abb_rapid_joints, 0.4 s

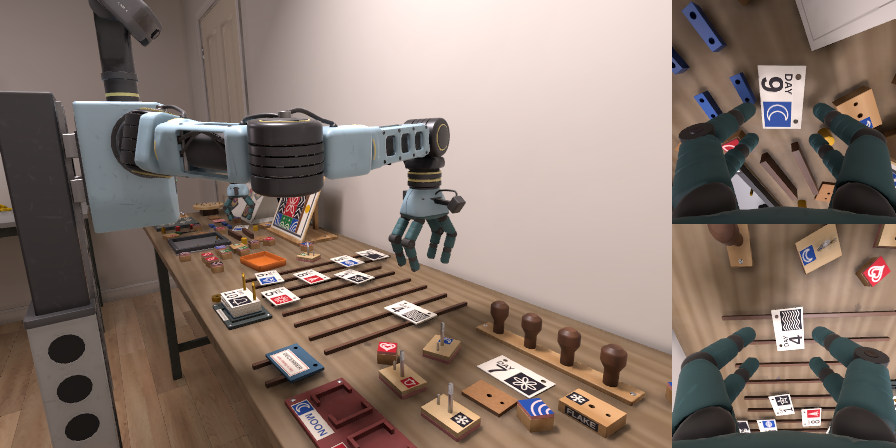R joints 76 71 -74 90 -95 93 20, 484 -417 127, 0 0 -100, -100 3 0, 55, tips 19 -36 131, 19 36 131, -19 36 131, -19 -36 131. L joints 82 73 -95 58 -85 78 -41, 458 595 53, 0 0 -100, 90 -44 0, 56, tips 19 36 131, 19 -36 131, -19 -36 131, -19 36 131. Torso joints 716. Base. Camera -21 -943 357, 50 84 -22, 85 -52 -4
T_ROB_R: MoveAbsJ [76.0,70.9,-73.6,89.8,-94.5,92.8,20.0], vmax, fine, tool0;
T_ROB_R: g_MoveTo 55.0;
T_ROB_R: Set_thumb [18.5,-35.7,130.7];
T_ROB_R: Set_index [18.6,35.5,130.8];
T_ROB_R: Set_middle [-18.6,36.0,130.9];
T_ROB_R: Set_ring [-18.6,-36.0,130.9];
T_ROB_L: MoveAbsJ [82.0,72.8,-95.2,58.0,-85.2,77.8,-41.4], vmax, fine, tool0;
T_ROB_L: g_MoveTo 56.2;
T_ROB_L: Set_thumb [18.5,36.4,130.9];
T_ROB_L: Set_index [18.6,-36.0,131.0];
T_ROB_L: Set_middle [-18.6,-36.0,131.0];
T_ROB_L: Set_ring [-18.6,36.0,130.9];
Set_torso [715.8];
Set_base [0.0,0.0,0.0];

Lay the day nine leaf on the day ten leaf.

T_ROB_R: MoveAbsJ [76.0,70.8,-73.6,89.7,-94.5,92.8,19.9], vmax, fine, tool0;
T_ROB_R: g_MoveTo 55.7;
T_ROB_R: Set_thumb [18.5,-35.9,130.6];
T_ROB_R: Set_index [18.6,36.2,130.8];
T_ROB_R: Set_middle [-18.6,36.4,130.9];
T_ROB_R: Set_ring [-18.6,-36.2,130.9];
T_ROB_L: MoveAbsJ [79.7,69.5,-95.3,51.7,-83.7,75.9,-44.6], vmax, fine, tool0;
T_ROB_L: g_MoveTo 50.0;
T_ROB_L: Set_thumb [18.5,35.3,130.9];
T_ROB_L: Set_index [18.6,-34.9,131.0];
T_ROB_L: Set_middle [-18.6,-34.9,131.0];
T_ROB_L: Set_ring [-18.6,34.9,130.9];
Set_base [0.0,0.1,0.0];
